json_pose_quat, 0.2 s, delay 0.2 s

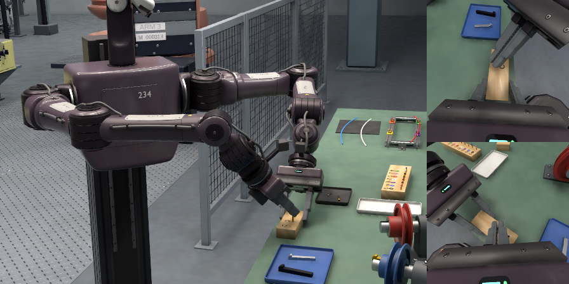R 533 267 904, 0 66 -76, 100 0 0, 3. L 496 291 871, 50 -42 -75, -64 -77 0, 44. Camera 1913 -458 1526, -90 35 -28, 37 93 -3
{"right": {"position": [0.533, 0.267, 0.904], "rotation": [0.246, -0.662, -0.663, -0.248], "gripper": 0.003}, "left": {"position": [0.496, 0.291, 0.871], "rotation": [0.120, 0.880, -0.320, 0.330], "gripper": 0.044}}

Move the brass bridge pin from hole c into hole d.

{"right": {"position": [0.534, 0.267, 0.910], "rotation": [0.247, -0.662, -0.662, -0.249], "gripper": 0.000}, "left": {"position": [0.494, 0.291, 0.866], "rotation": [0.119, 0.883, -0.322, 0.321], "gripper": 0.035}}
